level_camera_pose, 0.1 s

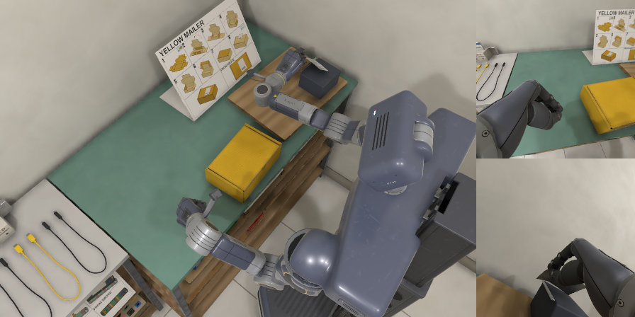R 235 1117 1158, 59 46 66, 30 -89 34, 0, tips 14 40 124, 23 49 125, 6 54 125, -10 43 56, -22 42 51. L -108 1113 527, 33 82 47, 86 -6 -50, 0, tips 14 -39 123, 21 -48 125, 4 -49 124, -12 -51 122, -27 -53 109. Base. Camera 2039, 0 85 53, 100 0 0
R559779539559546566530411534000t500500500i500500500m500500500r500500500l500500500 L473778382533582547586494450000t500500500i500500500m500500500r500500500l500500500 B500500500

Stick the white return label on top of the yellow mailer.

R559773540559546566530411534000t502511496i499496499m500496498 L473778382533582546586494450000t500497499i500497500l500499500
